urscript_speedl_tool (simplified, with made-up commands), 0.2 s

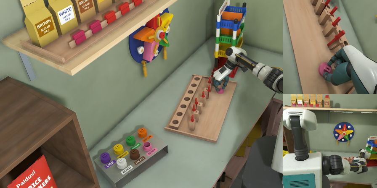R 338 1217 1431, 0 100 2, -95 1 -32, 11, tips 15 28 125, 15 65 125, 7 43 74, -10 41 66, -21 39 59. Base. Camera 1250, -7 65 76, 99 10 0

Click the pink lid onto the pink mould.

speedl(in_tool([0.000, 0.000, 0.000, 0.00, 0.00, 0.00]), a=5)
rq_move(244)
set_thumb([-0.001, 0.030, 0.000])
set_index([0.000, -0.019, 0.000])
set_middle([0.000, 0.000, 0.000])
set_ring([0.000, 0.000, 0.000])
set_little([0.000, 0.000, 0.000])
set_base([0.000, 0.000, 0.00])
